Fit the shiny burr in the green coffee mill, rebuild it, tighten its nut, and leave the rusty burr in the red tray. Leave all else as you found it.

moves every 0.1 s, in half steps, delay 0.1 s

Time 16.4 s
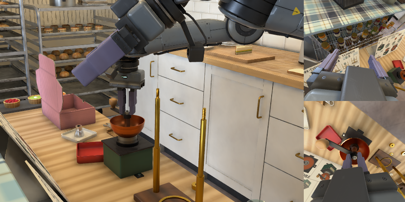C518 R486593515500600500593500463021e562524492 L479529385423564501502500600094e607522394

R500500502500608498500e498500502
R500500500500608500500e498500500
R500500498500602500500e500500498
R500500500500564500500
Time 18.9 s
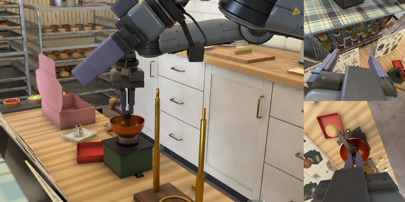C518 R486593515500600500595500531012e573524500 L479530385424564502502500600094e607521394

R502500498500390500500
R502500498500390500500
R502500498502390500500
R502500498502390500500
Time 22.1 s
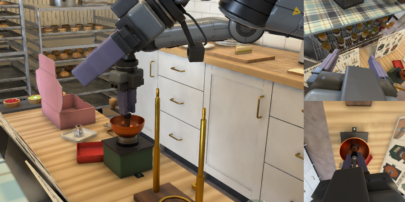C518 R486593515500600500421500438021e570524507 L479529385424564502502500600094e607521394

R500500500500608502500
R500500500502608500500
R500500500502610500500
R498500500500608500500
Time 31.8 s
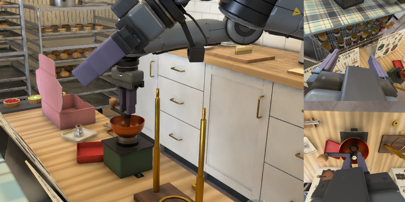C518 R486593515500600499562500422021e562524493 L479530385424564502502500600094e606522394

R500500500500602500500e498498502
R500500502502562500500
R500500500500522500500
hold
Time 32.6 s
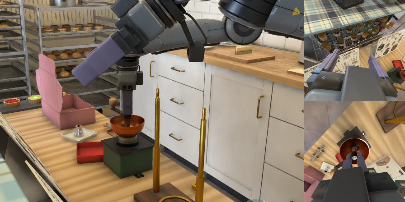C518 R486592515500600500508500400013e562524493 L479529385424564502502500600094e606522394

hold
hold
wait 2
R500500500500456500500
R498500500500410500500
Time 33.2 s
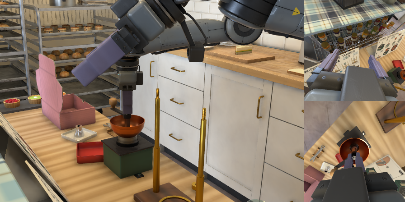C518 R486592515500600500512500401012e562524493 L479529385424564502502500600094e606522394

R500500500500396500500
R500500500500394500500
R500500498500394500500
R500500498500396500500
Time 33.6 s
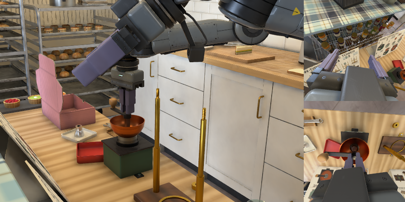C518 R486592515500600500579500439012e568525498 L479530385424564502502500600094e606522394

R500500498500396500500
R500500498500394500500
R500500498500394500500
R500500498500394500500
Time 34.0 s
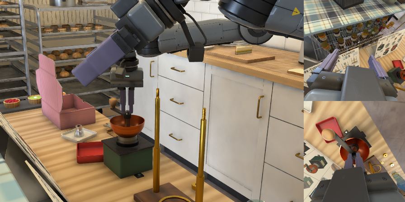C518 R486592515500600500599500515012e572524500 L479530385424564502502500600094e606522394

R502500498500396500500
R502500498500396500500
R502500498500396500500
R502500498500396500500
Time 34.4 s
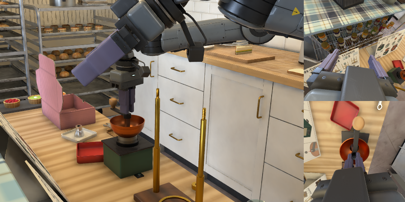C518 R486592515500600500558501581012e574524501 L479529385424564502502500600094e606522394

R502500498502396500500
R502500498502396500500
R502500500500394498500
R502500500500396498500
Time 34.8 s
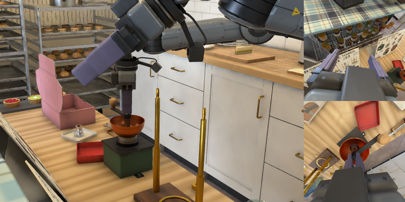C518 R486592515499600500482500598012e575524503 L479529385424564502502500600094e606522394

R502500500500396500500
R502500500502396500500
R502500500502396500500e480500522
R502500500500396500500
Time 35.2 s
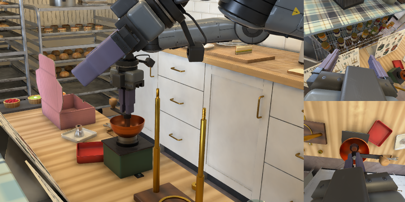C518 R486592515500600500416500555012e572524505 L479529385424564502502500600094e606522394

R502500502502396500500
R502500502502394500500
R500500502500396500500
R500500502500396500500e483496527
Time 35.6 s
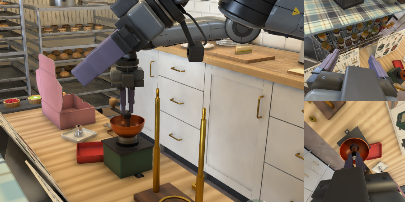C518 R486592515500600500403500477012e567524510 L478529385423564502502500600094e606522394

R500500502502396500500e494498516
R500500502502396500500e500500504
R500500502500396500500e502500500
R500500500500396500500e502500502
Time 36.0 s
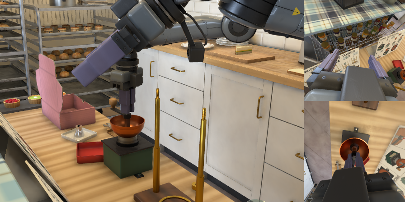C518 R486592515500600500448500414012e565524513 L479530385424564502502500600094e607522394

R500500500500394500500e502500502
R500498500500402500500e498500502
R498496500500440502500
R498494500e501502486
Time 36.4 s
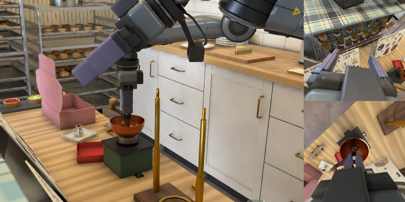C518 R486592515500600500519500402012e565524513 L479529385424564502502500600094e607521394

R500496500498498500500e502502478
R500498498e499500490
Re498500500
hold
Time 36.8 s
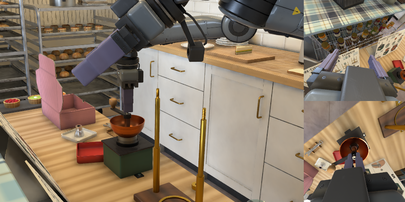C518 R486591515500600500523500403012e565524511 L479529385424564502502500600094e607521394

hold
R498490500
R498478500500504500500e498502454
R505462492500520500500e506500418
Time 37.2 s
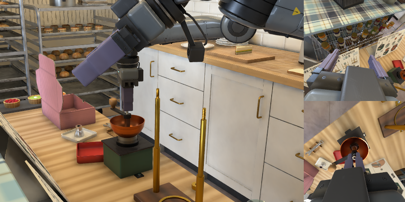C518 R486590515500600500522500402012e564524510 L479529385424564502502500600094e607522394

R515452487502540500500e511496407
R528470483502556498500e529496445
R534496477500566498500
R539516476500568500500
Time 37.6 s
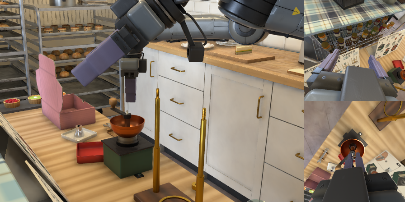C518 R490583512500600500489500401012e567524494 L478529385423564502502500600094e607522394

R534526477500568500500
R532530479500570500500
R530534481500570500500
R534536485500570500500
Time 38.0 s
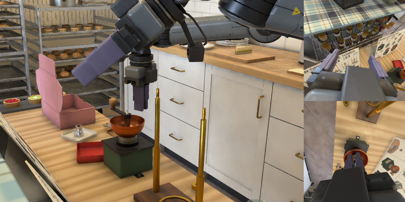C518 R497588507500600500440500420012e580523501 L479529385424564502502500600094e607521394

R533536489500568502500
R533536495500568502500
R534536501500570500500
R534536505500570500500
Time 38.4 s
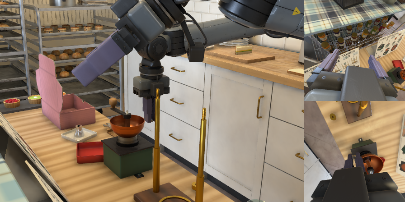C518 R505596505500600500408500462012e589520510 L479530385424564502502500600094e606521394

R531536511500568500500
R530534519500568500500
R530534521500570502500
R530534523500570500500
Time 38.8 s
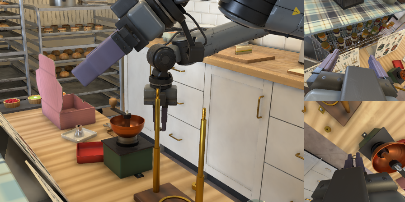C518 R512604508500600500401500514012e595518510 L479529385424564502502500600094e607521394

R528534525500568500500
R524534524502568500500
R524536524502568500500
R522540522500568500500
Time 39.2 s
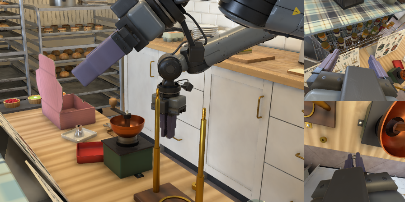C518 R518612513500600500422500562012e598517503 L479529385424564502502500600094e607521394

R520544518500562500500
R513544511500544500500
R507538507502526500500e488506501
R504520504e495504512
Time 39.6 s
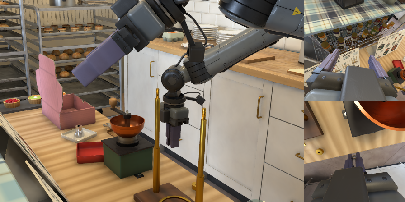C518 R521622517500600500453500588012e595518495 L479529385424564501502500600094e607521394

R502506502500502500500e499500506
hold
hold
R500500500 L500502500
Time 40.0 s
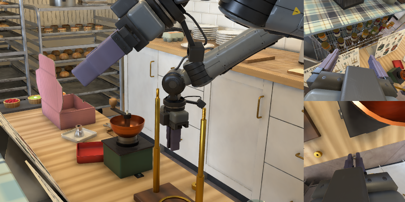C518 R522623517500600500455500589012e594519496 L479529385424564502502500600094e607521394

R500510500e500510500 L500510500e500510500
R500526500e500528500 L500526500e500528500
R500538500e500540500 L500540500e500540500
R500542500e500542500 L500542500e500542500
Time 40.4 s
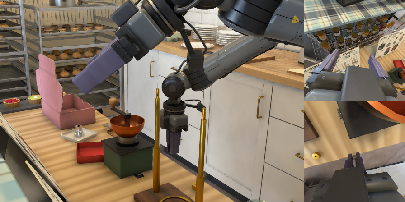C518 R522627517500600500455500589012e594521496 L479534385424564502502500600094e607524394

R500534500e502536500 L500532500e500538500
R500518500e502522500 L500518500e500522500
hold
hold
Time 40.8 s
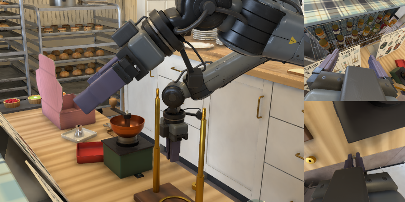C518 R522633517500600500455500589012e595529496 L479539385423564502502500600094e606532394

hold
hold
R500512502
R500524502
R500526502
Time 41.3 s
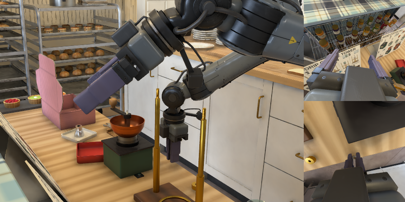C518 R522634517500600500455500589012e594529496 L479540385424564502502500600094e607532394

R500518500500500500512
R500510500
hold
hold
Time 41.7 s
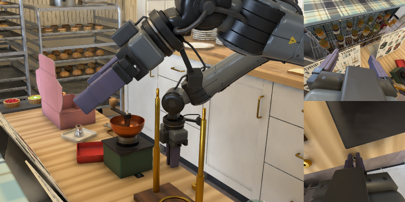C518 R522638517500600500455500589012e592530497 L479540385424564502502500600094e606532394

hold
hold
hold
hold
Re503500512
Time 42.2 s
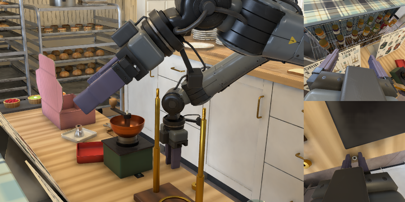C518 R522639517500600500455500589024e592530497 L479540385424564502502500600094e606532394

Re507500535
R500500502e509498553
Re506496561
Re502496560
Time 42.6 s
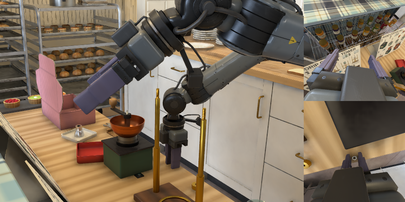C518 R522639517500600500455500589024e593530504 L479540385424564502502500600094e606532394

R500500498e498494560
R500496498500500500516e497494556
R500484500e504492541
R500466500498504500500e517492514
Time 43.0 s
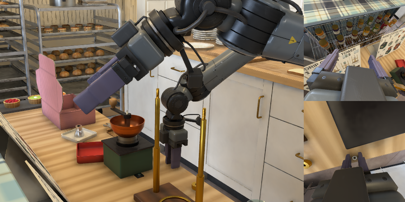C518 R522638517500600501455499589024e593528517 L479540385424564502502500600094e607531394

R498438496498520500500e532490477
R491414489500540500500
R484402480500556500500
R474402473500568500500
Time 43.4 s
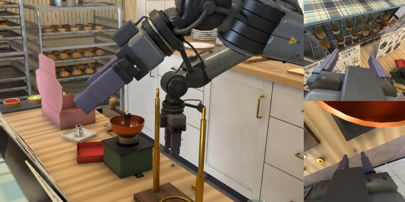C518 R520622516500600500475500597040e599526514 L479540385424564502502500600094e607531394

R460412460500574500500
R446420453500574502500
R435428464503570508500
R431434483507564515500
